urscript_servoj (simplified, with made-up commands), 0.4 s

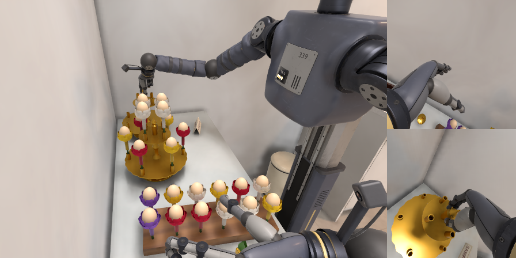R joints 23 50 -11 85 14 -97 80, 507 -578 232, 0 0 -100, 11 -99 0, 21, tips 15 28 124, 24 64 125, 6 64 125, -10 43 56, -22 42 51. L joints -40 62 24 124 51 0 90, 479 323 407, 54 -83 -16, -84 -53 -10, 96, tips 15 12 123, 21 -106 124, 4 -106 125, -13 -107 122, -28 -104 102. Torso joints 825. Base. Camera 554 507 691, -24 -81 -53, -96 26 3
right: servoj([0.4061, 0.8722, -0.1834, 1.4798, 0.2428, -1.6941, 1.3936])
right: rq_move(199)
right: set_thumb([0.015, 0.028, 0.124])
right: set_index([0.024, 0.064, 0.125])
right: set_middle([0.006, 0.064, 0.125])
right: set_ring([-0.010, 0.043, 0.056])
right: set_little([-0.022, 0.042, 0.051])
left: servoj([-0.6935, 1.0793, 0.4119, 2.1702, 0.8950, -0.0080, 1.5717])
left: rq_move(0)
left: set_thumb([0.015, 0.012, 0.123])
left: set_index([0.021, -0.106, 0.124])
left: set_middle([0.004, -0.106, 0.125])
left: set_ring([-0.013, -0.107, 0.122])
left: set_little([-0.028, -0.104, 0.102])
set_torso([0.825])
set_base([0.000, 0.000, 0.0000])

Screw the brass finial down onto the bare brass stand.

right: servoj([0.3232, 0.9270, -0.1472, 1.5398, 0.3226, -1.5748, 1.2766])
right: rq_move(179)
right: set_thumb([0.014, 0.024, 0.124])
right: set_index([0.024, 0.067, 0.126])
right: set_middle([0.006, 0.068, 0.125])
right: set_ring([-0.011, 0.042, 0.056])
left: servoj([-0.6971, 1.0786, 0.4151, 2.1720, 0.8949, -0.0075, 1.5715])
